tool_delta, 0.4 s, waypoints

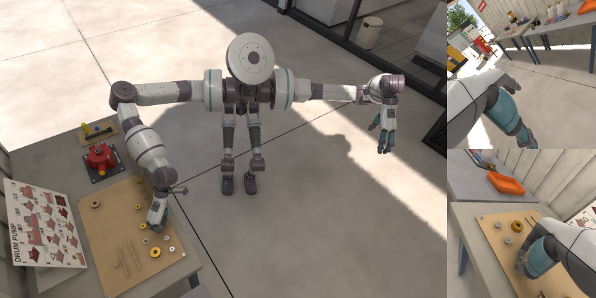R -288 1208 588, -2 100 -3, -46 -3 -89, 6, tips 21 38 153, 24 75 155, 8 54 84. L 706 971 909, 0 100 0, -2 0 100, 119, tips 21 14 152, 30 -130 154, 6 -130 154. Base. Camera 1230, 0 75 66, 100 0 0

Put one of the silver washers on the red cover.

R487496467499500499494t501507499i501495499m500501496 L500500500 B500500500
